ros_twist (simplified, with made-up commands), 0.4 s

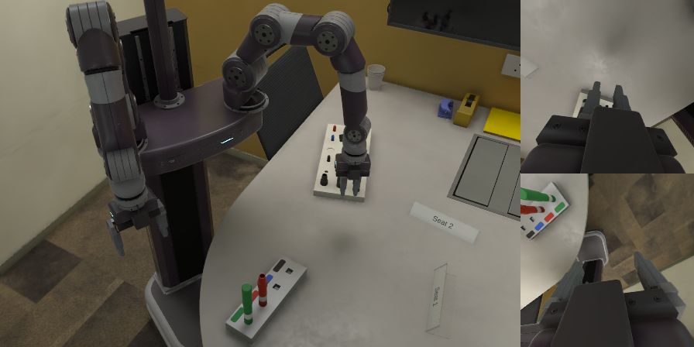R 342 -263 318, 0 0 -100, 0 -100 0, 94. L 342 368 148, 1 -1 -100, -55 -84 0, 26. Base. Camera 1148 -443 1184, -64 40 -65, 54 84 -1

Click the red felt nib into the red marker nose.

right_twist: {linear: {x: 0.000, y: 0.001, z: 0.000}, angular: {x: 0.00, y: 0.00, z: 0.00}}
right_gripper: {position: 0.094}
left_twist: {linear: {x: -0.153, y: 0.180, z: -0.027}, angular: {x: 0.00, y: 0.00, z: 0.85}}
left_gripper: {position: 0.026}
cmd_vel: {linear: {x: 0.000, y: 0.000}, angular: {z: 0.000}}
